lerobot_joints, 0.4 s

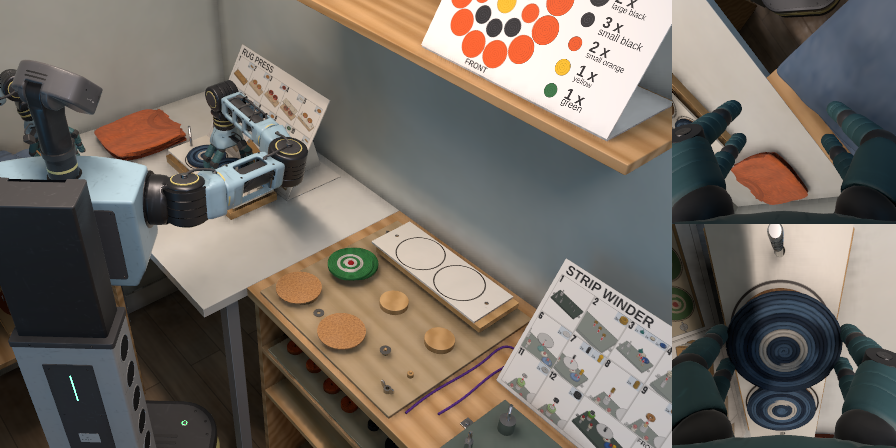R joints 80 51 -75 94 84 -98 -88, 507 -251 84, -1 0 -100, -65 76 1, 101, tips 19 -58 131, 19 59 132, -19 60 132, -19 -59 132. L joints 101 62 -90 116 -72 81 144, 432 166 160, 4 -31 -95, 0 95 -31, 78, tips 19 47 131, 19 -47 131, -19 -47 131, -19 47 131. Torso joints 610. Base. Camera -1189 -571 1257, 78 1 -63, 2 -100 1
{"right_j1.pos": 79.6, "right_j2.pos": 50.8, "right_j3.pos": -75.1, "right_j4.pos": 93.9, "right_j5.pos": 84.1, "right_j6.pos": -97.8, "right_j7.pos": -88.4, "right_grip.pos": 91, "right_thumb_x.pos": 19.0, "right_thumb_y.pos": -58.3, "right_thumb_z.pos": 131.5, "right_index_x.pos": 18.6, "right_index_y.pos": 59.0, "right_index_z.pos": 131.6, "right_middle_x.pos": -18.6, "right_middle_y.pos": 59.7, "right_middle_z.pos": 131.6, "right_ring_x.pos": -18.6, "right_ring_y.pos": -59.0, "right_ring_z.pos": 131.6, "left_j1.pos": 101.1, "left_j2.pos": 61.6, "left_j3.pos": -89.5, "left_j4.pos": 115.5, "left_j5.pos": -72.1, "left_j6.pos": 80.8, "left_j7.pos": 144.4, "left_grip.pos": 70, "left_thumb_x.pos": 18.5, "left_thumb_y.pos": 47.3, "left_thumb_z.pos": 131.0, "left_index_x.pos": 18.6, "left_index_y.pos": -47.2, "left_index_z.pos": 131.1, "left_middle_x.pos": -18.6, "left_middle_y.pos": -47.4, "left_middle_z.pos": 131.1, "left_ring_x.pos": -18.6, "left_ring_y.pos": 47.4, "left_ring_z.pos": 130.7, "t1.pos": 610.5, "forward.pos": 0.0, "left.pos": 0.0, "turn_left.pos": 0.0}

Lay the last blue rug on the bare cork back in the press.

{"right_j1.pos": 79.1, "right_j2.pos": 51.1, "right_j3.pos": -75.1, "right_j4.pos": 94.2, "right_j5.pos": 83.7, "right_j6.pos": -97.0, "right_j7.pos": -88.4, "right_grip.pos": 77, "right_thumb_x.pos": 18.9, "right_thumb_y.pos": -52.0, "right_thumb_z.pos": 133.0, "right_index_x.pos": 18.6, "right_index_y.pos": 48.8, "right_index_z.pos": 133.8, "right_middle_x.pos": -18.6, "right_middle_y.pos": 49.4, "right_middle_z.pos": 133.9, "right_ring_x.pos": -18.6, "right_ring_y.pos": -48.4, "right_ring_z.pos": 133.8, "left_j1.pos": 101.1, "left_j2.pos": 61.6, "left_j3.pos": -89.5, "left_j4.pos": 115.5, "left_j5.pos": -72.1, "left_j6.pos": 80.8, "left_j7.pos": 144.3, "left_grip.pos": 70, "left_thumb_x.pos": 18.5, "left_thumb_y.pos": 47.6, "left_thumb_z.pos": 131.2, "left_index_x.pos": 18.6, "left_index_y.pos": -46.4, "left_index_z.pos": 131.2, "left_middle_x.pos": -18.6, "left_middle_y.pos": -46.5, "left_middle_z.pos": 131.1, "left_ring_x.pos": -18.6, "left_ring_y.pos": 47.5, "left_ring_z.pos": 130.6, "t1.pos": 610.5, "forward.pos": 0.0, "left.pos": -0.2, "turn_left.pos": 0.0}
